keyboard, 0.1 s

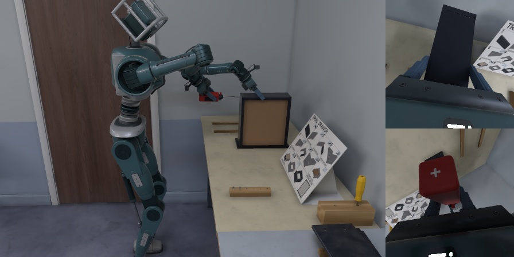R 114 524 1825, 67 69 26, -1 -34 94, 42. L 373 524 1842, 66 75 0, 0 0 -100, 95. Base. Camera 829, 0 36 93, 100 1 0

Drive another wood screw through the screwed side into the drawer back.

R> d1 w1 x10 L> x10
